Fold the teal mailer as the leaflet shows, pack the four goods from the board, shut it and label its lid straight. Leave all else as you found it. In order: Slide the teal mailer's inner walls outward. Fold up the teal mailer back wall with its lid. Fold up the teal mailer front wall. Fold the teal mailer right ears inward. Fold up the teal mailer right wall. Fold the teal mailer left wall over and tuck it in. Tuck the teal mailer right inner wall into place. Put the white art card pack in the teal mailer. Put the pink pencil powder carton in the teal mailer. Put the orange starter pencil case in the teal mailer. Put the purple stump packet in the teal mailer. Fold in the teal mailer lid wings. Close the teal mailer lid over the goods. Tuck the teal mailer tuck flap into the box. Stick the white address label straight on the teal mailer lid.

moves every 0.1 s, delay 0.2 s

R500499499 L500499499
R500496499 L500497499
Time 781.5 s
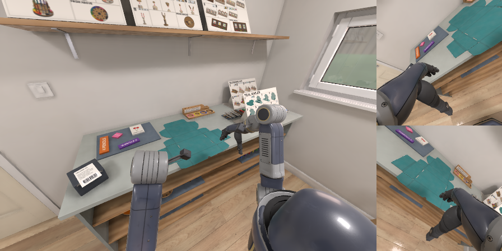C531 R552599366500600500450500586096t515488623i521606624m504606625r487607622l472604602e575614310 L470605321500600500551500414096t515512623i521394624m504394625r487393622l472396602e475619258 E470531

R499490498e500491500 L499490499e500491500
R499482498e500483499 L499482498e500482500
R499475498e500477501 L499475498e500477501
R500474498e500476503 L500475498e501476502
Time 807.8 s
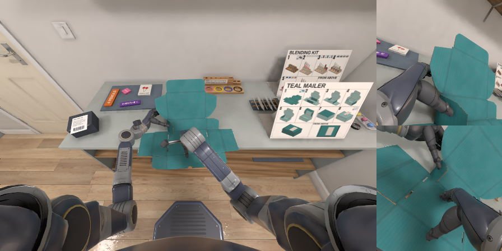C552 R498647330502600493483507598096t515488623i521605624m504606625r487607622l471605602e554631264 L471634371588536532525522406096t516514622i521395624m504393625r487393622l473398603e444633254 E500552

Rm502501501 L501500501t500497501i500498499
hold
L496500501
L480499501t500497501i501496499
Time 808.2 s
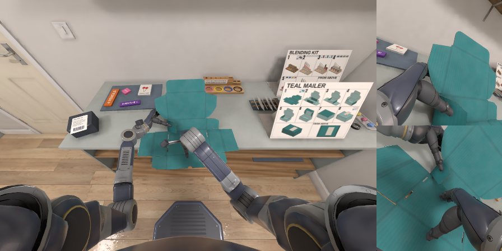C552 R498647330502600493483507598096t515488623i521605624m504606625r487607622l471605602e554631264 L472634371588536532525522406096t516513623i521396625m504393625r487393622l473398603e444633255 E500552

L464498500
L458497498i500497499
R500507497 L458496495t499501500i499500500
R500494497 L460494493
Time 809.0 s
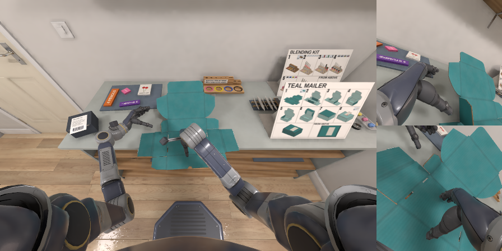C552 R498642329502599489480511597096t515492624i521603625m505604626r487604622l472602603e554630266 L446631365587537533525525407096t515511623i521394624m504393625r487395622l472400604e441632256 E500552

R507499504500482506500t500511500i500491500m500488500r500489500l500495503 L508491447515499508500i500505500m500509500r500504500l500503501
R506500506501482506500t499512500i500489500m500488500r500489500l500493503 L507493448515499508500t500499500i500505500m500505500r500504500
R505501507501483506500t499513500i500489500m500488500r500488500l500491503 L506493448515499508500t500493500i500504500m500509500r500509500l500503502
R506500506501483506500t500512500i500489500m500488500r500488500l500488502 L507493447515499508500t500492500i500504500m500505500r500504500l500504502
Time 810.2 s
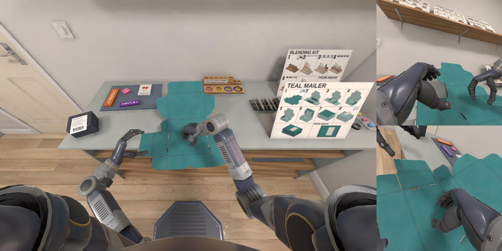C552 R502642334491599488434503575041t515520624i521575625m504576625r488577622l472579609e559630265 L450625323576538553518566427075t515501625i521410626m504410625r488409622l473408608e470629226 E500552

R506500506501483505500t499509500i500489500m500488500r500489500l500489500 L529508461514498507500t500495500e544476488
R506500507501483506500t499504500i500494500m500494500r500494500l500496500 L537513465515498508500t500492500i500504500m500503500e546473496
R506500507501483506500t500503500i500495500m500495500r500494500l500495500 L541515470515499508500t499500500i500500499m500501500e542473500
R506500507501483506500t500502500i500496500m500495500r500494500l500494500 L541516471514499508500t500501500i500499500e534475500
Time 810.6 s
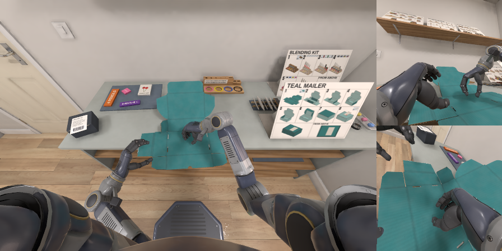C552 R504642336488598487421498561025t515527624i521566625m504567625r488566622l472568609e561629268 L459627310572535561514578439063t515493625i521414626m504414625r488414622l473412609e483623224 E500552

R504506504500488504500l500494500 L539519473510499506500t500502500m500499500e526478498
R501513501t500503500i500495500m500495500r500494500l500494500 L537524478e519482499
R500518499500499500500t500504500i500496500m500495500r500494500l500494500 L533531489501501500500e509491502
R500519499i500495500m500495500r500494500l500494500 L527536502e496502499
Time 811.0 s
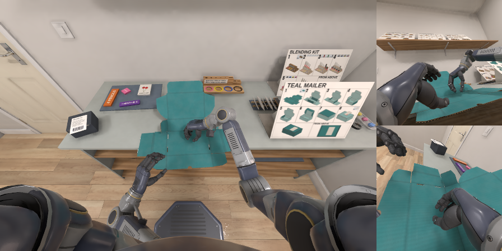C552 R505644339484597485410492543018t515529624i521562625m504562625r488560622l472563609e562627272 L476635299567530568507588454062t515492625i521414625m504415625r488414622l473412609e499611223 E500552

R499514499t500504500i500495500m500495500r500494499l501494500 L522527520e491508500
Ri500495500m500495500l501495500 L517513535e491511501
Rt499505500i500495500m500494500 L510504531e494508501
Rt499506500i500495500r500499500 L503501514
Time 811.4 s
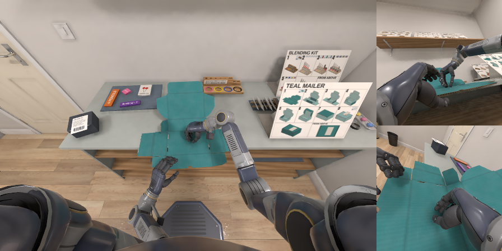C552 R505647340483598487410490543011t516531624i521556625m504557626r487553622l472555610e562628272 L488647304567529568507589454062t515492625i521414626m504415625r488414622l473412609e500610225 E500552

Rt499507500m500494500
Rt499509499
R500515498t499510499
Rt499511499m500497499
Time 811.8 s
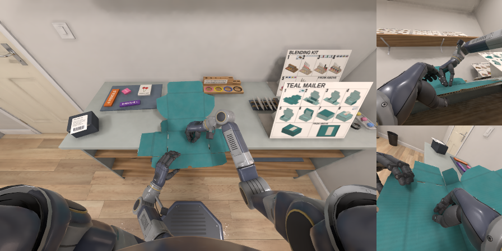C552 R505647340483598486410491543005t516532626i521551626m504554626r487551621l473553610e562628272 L489648310567530568507588454062t515492625i521414626m504415625r488414622l473412609e498612225 E500552

Rt500518494i499494497m500495497 L499500502
Rt502532486i499487494m500491496 L499501504
Rt503541477i498481490m501490495
Rt504538478m501492496
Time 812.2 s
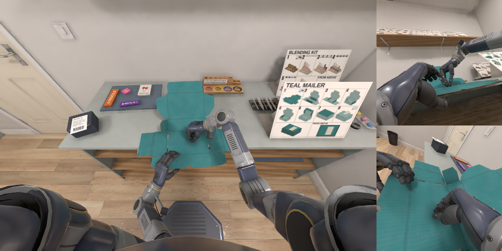C552 R506647340484598486410492543000t517538625i521548625m504549624r487551621l473553610e562628272 L489647310567530568507588454062t515492625i521414626m504415625r488414622l473412609e498612225 E500552

hold
Ri496478489
L500499500
L499491499
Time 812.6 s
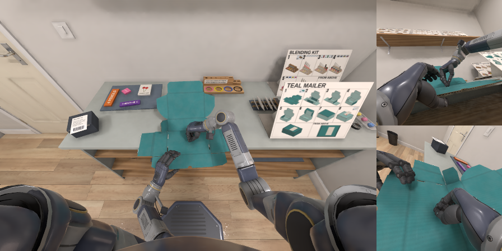C552 R505648340483598487410491543000t516546622i522551626m505544621r488546618l473553610e562628271 L489648310567530568507588454062t515492625i521414626m504415625r488414622l473412609e498612224 E500552

L499482499
L499478502e511490502
L499477506e510491505
L499478510e506494503
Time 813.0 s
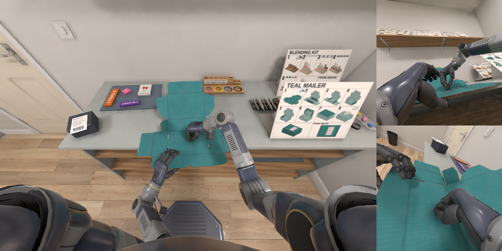C552 R505648340483598487410490543000t516546622i522551626m505544621r488546618l473553610e562628271 L489643310567530567507588454064t515493625i521414626m504415625r488414622l473412609e499611223 E500552

L499481513t500495500
L499485517t500491500
L499488520t500488500
L499492521t499487500
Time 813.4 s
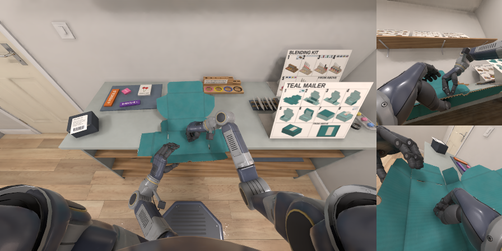C552 R505648340483598487410490543000t516546622i522551626m505544621r488546619l473553610e562628271 L489634315568531567507588453070t516500624i521414626m504415625r488414622l473412609e502608225 E500552

L499497522t498487500
L499501521t497487500
L499504519
L499507517t496488500
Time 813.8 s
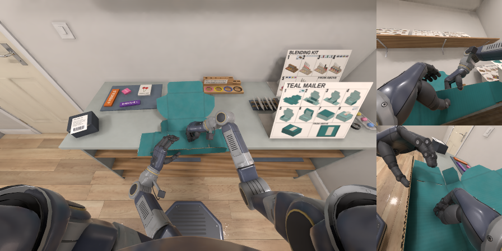C552 R505648340483598487410490543000t516546622i522551626m505544621r488546619l473553610e562628271 L488632323568531567507588453065t517494624i521414626m504415625r488414622l473412609e500611228 E500552

L498508514500500500500t496492500i500501500m500501500r500501500l500501500
L491505505495501498500t496496500
L483502494489503496500t495499500i500502500r500502500l500501500e497503501
L479500488486504496500t494501500m500501500r500501500
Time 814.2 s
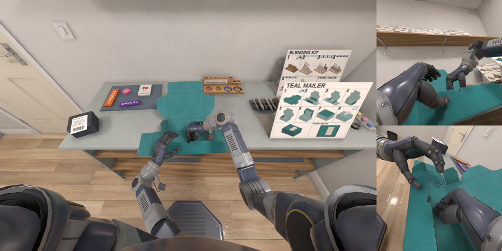C552 R505648340483598487410490543000t516546622i522551626m505544621r488546618l473553610e562628271 L487634328569532565508586450056t519486624i521415626m504415625r488414622l473413609e497615230 E500552

L478500487485505496500t494501500i500502500m500502500r500502500l500501500
L477502488485505495500t494501500r500501500
L476504489485505495500t497500500i500502500m500502500r500502500l500501500
L476505489485505495500t499500500l500501500
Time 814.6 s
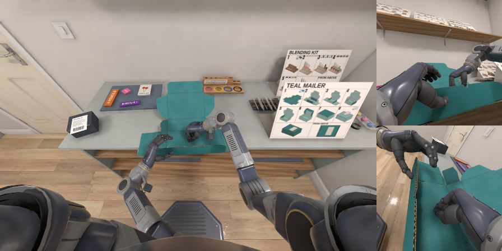C552 R505648340483598487410490543000t516546622i522551626m505544621r488546618l473553610e562628271 L478634322576539552509573432056t514488624i521417626m504417625r488416622l473414609e494617230 E500552

L476505489485505495500t501500500i500502500r500502500l500502500
L475507492486505495500t502496500i500502500m500501500l500501500
L474509495486505495500t502490499i500504499m500503499l500501500
L474511497485505495500t501499500i500501500m500501500r500501500
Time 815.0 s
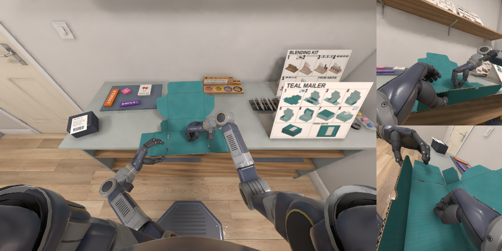C552 R505648340483598487410490543000t516546622i522551626m505544621r488546618l473553610e562628271 L469636317581543539508557419055t513488624i521418626m504418625r488418622l473416609e488621231 E500552

L476511500486505495500
L485500514491503497500
L496488529
L507485531
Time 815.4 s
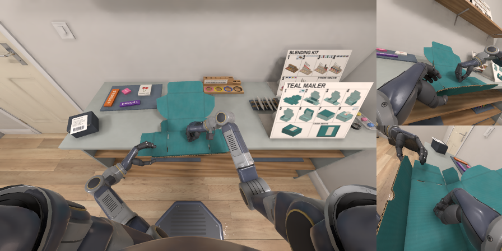C552 R505648340483598487410490543000t516546622i522551626m505544621r488546618l473553610e562628271 L459640316587543524506539408051t514486624i521420625m504419625r488419622l473417609e476628234 E500552

L514488527
L521491520t501499500
L524494513t501498500e505499497
L526498506e513497496
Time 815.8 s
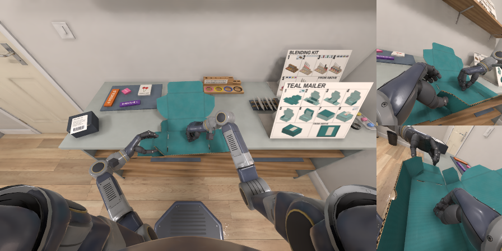C552 R506648340483598487410490543000t516546622i522551626m505544621r488546618l473553610e562628271 L462634329587544522505538407053t514488624i521420626m504419625r488419622l473417609e466631235 E500552

L525500501t502499500e516495493
L522502496500500500500e518493492
L518504493
L510503495
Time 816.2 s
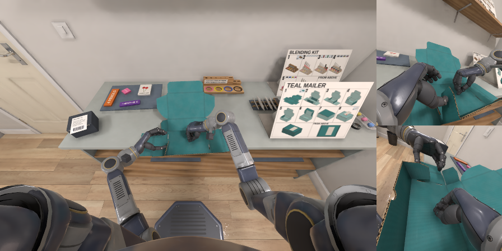C552 R505648340483598487410490543000t516546622i522551626m505544621r488546618l473553610e562628271 L473633331587544523505538407052t515486624i521420626m504419625r488419622l473417609e469630233 E500552

L504501498
hold
hold
Lt500501500
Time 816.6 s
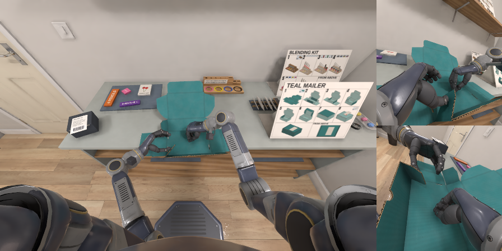C552 R505648340483598487410490543000t516546622i522551626m505544621r488546618l473553610e562628271 L477634329587544523505538407051t516486624i521420626m504419625r488419622l473417609e474628231 E500552

hold
hold
L501500499
hold
Lt499501500
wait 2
L480495504501498499500
L459491506503495499500t500505500i500497500m500497500r500497500l500497500
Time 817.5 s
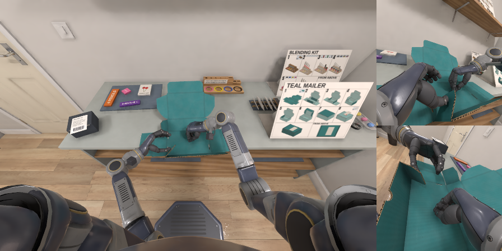C552 R505648340483598487410490543000t516546622i522551626m505544621r488546618l473553610e562628271 L477634329587544523505538407052t515486624i521420626m504419625r488419622l473417609e475628230 E500552

L449491498505492499500
L448494487507488498500i500496500m500497500r500496500l500497500
L449498479509486498500t500505500i500494500m500494500r500494500l500496499
L451502476509486498500t500503500i500496500m500496500r500496500
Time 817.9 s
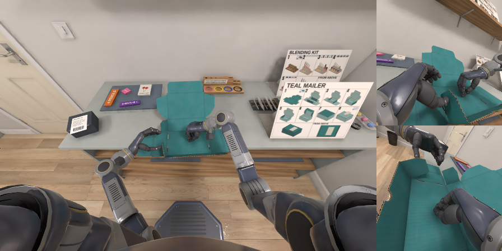C552 R506648340483598487410490543000t516546622i522551626m505544621r488546618l473553610e563628271 L460631329585541533514543411058t515490624i521417626m504417625r488416622l472414609e471630234 E500552

L452509477509486498500t500509500i500491500m500491500r500492500l500495499e505499513
L454517478509487497500t500504500i500497500m500497500r500497500l501499500
L458524481509487497500t500510500i500491500m500491500r500490500l500493497
L465529487508486498500l500493497
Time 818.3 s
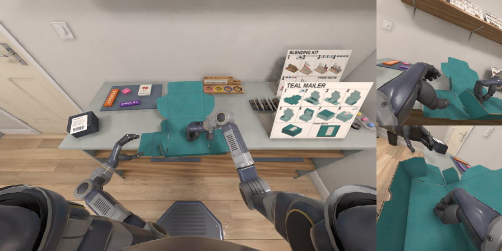C552 R505648340483598487410490543000t516546622i522551626m505544621r488546618l473553610e562628271 L438633320577532556534553423073t515497624i521409626m504409626r488409622l472408608e473630239 E500552

L483533501508486498500
L503532515507488498500
L518521529504493499500
L524505534
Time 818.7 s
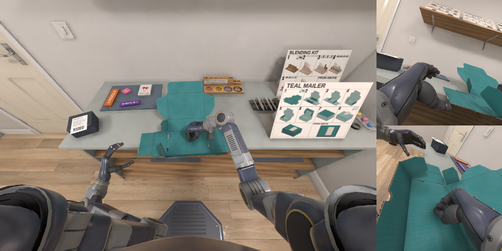C552 R506648340483598487410490543000t516546622i522551626m505544621r488546618l473553610e563628271 L426645318564520574551561439088t515505624i521402626m504402626r488401622l472401605e473630241 E500552

L516479523
L507457509499500499500e518494499
L509451506495502496500
L515455511491504492500
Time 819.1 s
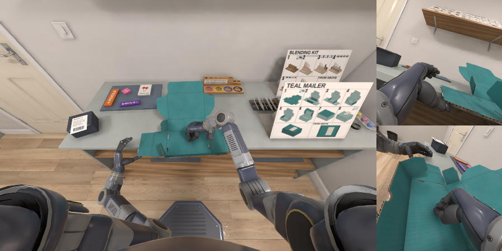C552 R505648340483598487410490543000t516546622i522551626m505544621r488546618l473553610e562628271 L433645329562518577553562442088t515505624i521402626m504402626r488401622l472401605e475629239 E500552

L523462515489505490500
L530470516489505491500
L536478514493506494500t502499501
L538483512496506496500t503498501e507495492
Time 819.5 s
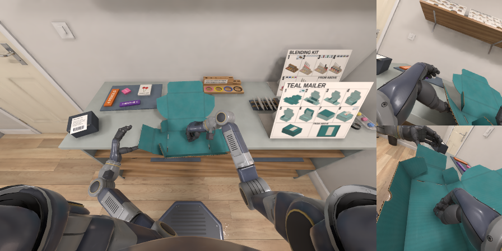C552 R505648340483598487410490543000t516546622i522551626m505544621r488546618l473553610e562628271 L439626333567521571555549433089t513506624i521402626m504402626r488401622l472401605e481626236 E500552

L538488509498504498500e513491492
L537492506e519488490
L536497503t502499500e521486489
L535502502e520485488
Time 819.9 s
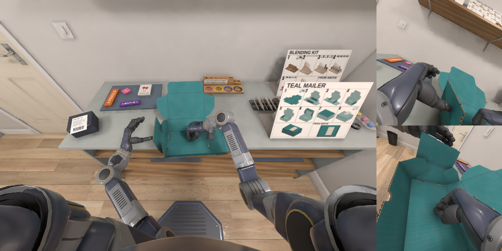C552 R506648340483598487410490543000t516546622i522551626m505544621r488546618l473553610e562628271 L455618338574522563552540425088t515505625i521402626m504402626r488401622l472401605e484624232 E500552

L532506502t501500499e517485490
L528509502t501501499
L523512502
L516512501499500500500t500500499r500502500l500501501
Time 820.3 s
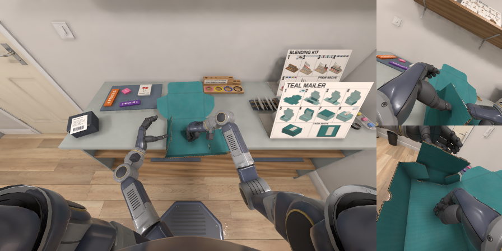C552 R505648340483598487410490543000t516546622i522551626m505544621r488546618l473553610e562628271 L470618339574522563552540425086t516503625i521402626m504402626r488401622l472401605e492618227 E500552

L495499498495502502500t499500500i500501500m500501500
L473485495491503505500t498499500i500503500m500503500r500503500l500502501e482515506
L460480495490504507500e472523514
L460480494489504506500t499499500i500502500m500503500r500503500l500501501
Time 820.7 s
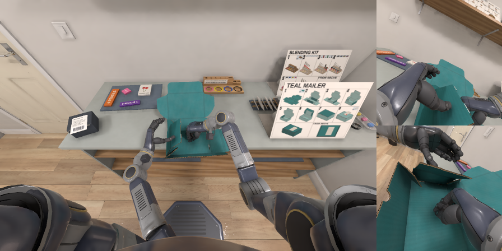C552 R505648340483598487410490543000t516546622i522551626m505544621r488546618l473553610e562628271 L475621339575525562551538423084t517501624i521402626m504402626r488402622l473403606e493616225 E500552

L478473490489504506500t500495501m500501500
L498467487490503506500t501488501i500504501m500502500
L505477491494502503500t501483501i500507501m500504500
L502492497t501486500i500507501
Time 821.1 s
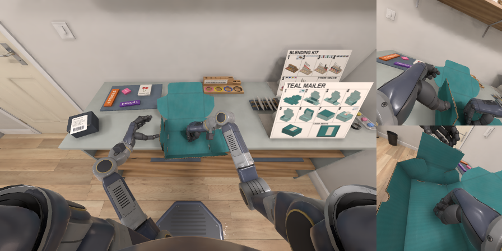C552 R506648340483598487410490543000t516546622i522551626m505544621r488546618l473553610e563628271 L461610335575543550542529414077t514498625i521405626m504405626r488405622l473405607e477627231 E500552

L500499500500500500500t500510499i500498499m500499500
Lm500498500
L500500500500500500500
hold
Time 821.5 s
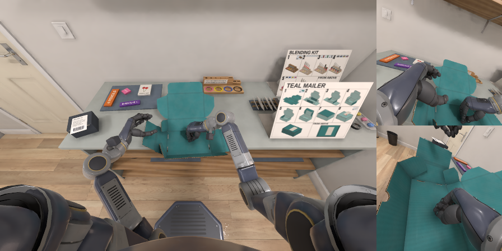C552 R505648340483598487410490543000t516546622i522551626m505544621r488546618l473553610e562628271 L462606333574546548540526412061t516486625i521411627m504408626r488406622l473405607e475628232 E500552

hold
Le496502498
Le490503495
L500500500e488503494
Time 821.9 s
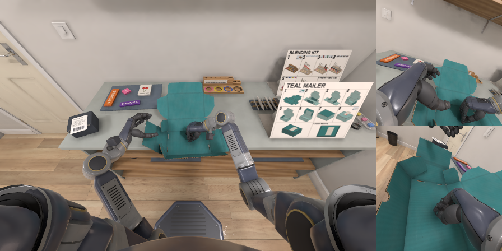C552 R505648340483598487410490543000t516546622i522551626m505544621r488546618l473553610e562628271 L462606333574546548540526412077t515499624i521407626m504407626r488406622l473405607e475628232 E500552

Le489502494
hold
hold
hold
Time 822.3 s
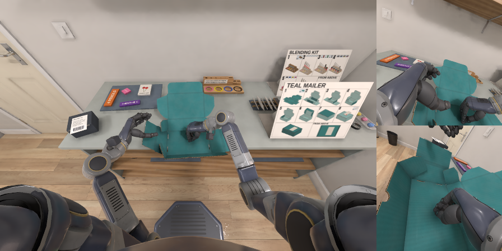C552 R505648340483598487410490543000t516546622i522551626m505544621r488546618l473553610e562628271 L462606333574546548540526412077t515500624i521407626m504407626r488406622l473405607e471629229 E500552

hold
L502502500499501501500
L505505499498502503500
L507507497496503505500e491502498
L509510496495505507500e487503497
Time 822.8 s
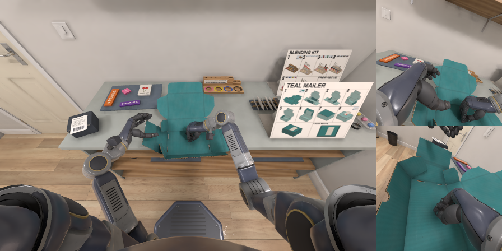C552 R505648340483598487410490543000t516546622i522551626m505544621r488546618l473553610e562628271 L463606333574548547539526412077t515500624i521407626m504407626r488406622l473405607e470629229 E500552

L511512496494505509500e486503498
L511513495493505510500e484503499
L512514494493506512500e482504500
L511513494493506513500e481504503
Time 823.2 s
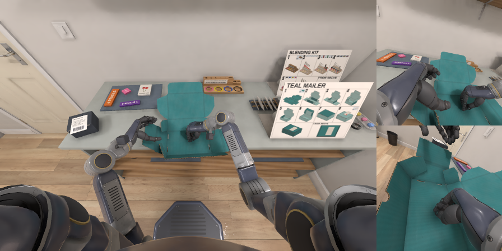C552 R505648340483598487410490543000t516546622i522551626m505544621r488546618l473553610e562628271 L467612331570561536529522407078t515500624i521407626m504407626r488406622l473405607e464631228 E500552

L510512494493505514500e481504505
L508510495494505515500e481503508
L507507496495504515500e481503510
L506504498497503515500e483503512
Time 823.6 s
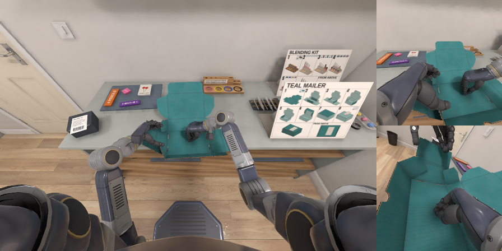C552 R505648340483598487410490543000t516546622i522551626m505544621r488546618l473553610e562628271 L471618328560576525519518403078t515500624i521407626m504407626r488406622l473405607e458632229 E500552

L506500499498502514500e486503514
L506497500499500513500e488502515
L506495500501500511500e491502515
L505492500502499510500e494502516
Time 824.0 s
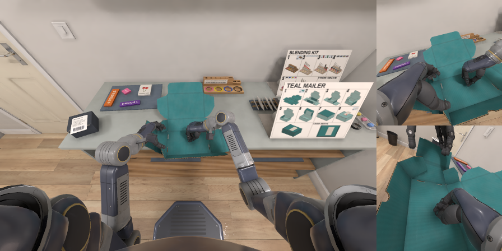C552 R505648340483598487410490543000t516546622i522551626m505544621r488546618l473553610e562628271 L473620327543588520511517402078t515500624i521407626m504407626r488406622l473405607e451633234 E500552

L505490501502498508500e496501516
L506490501502498506500e498500514
L505491500502499505500e500500512
L504492500502499504500e501500510
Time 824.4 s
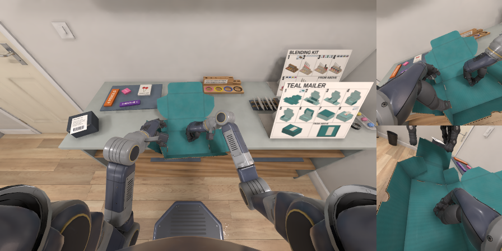C552 R505648340483598487410490543000t516546622i522551626m505544621r488546618l473553610e562628271 L475615327529593524511521403078t515500624i521407626m504407626r488406622l473405607e448634242 E500552

L504493500502499503500e502500508
L503495500
L502497500501499501500
hold
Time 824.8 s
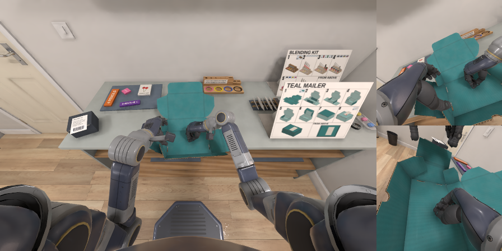C552 R505648340483598487410490543000t516546622i522551626m505544621r488546618l473553610e562628271 L477613327524593527511524404078t515500624i521407626m504407625r488406622l473405607e448634245 E500552

hold
hold
L509509483498501501500t500497500i500501500m500501500r500502500l500501501
L519518466496501502500t500492501i500503501m500502500r500503500l500502501
